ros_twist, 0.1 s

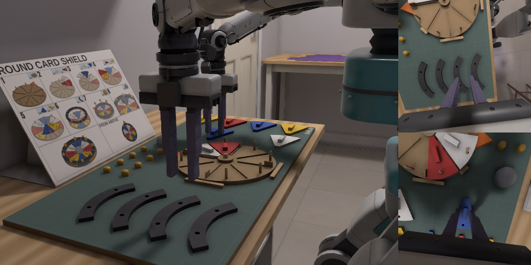R 503 -141 33, 0 0 -100, 100 -1 0, 30. L 360 331 104, -1 0 -100, -100 1 1, 30. Base. Camera 66 874 359, 42 -86 -29, -90 -43 -2

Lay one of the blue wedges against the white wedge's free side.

right_twist: {linear: {x: 0.000, y: 0.000, z: 0.000}, angular: {x: 0.00, y: 0.00, z: 0.00}}
right_gripper: {position: 0.009}
left_twist: {linear: {x: 0.000, y: 0.000, z: 0.000}, angular: {x: 0.00, y: 0.00, z: 0.00}}
left_gripper: {position: 0.030}
cmd_vel: {linear: {x: 0.000, y: 0.000}, angular: {z: 0.00}}
